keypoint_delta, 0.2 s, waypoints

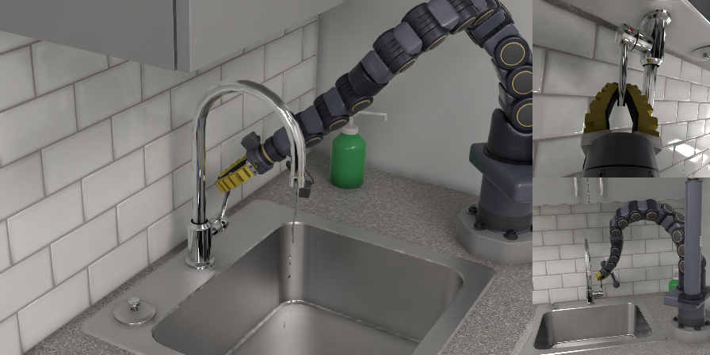R -54 680 1402, -77 62 12, -14 2 -99, 3. Camera 991, 1 43 90, 100 -2 0

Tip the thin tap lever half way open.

R507500495500502494502504502
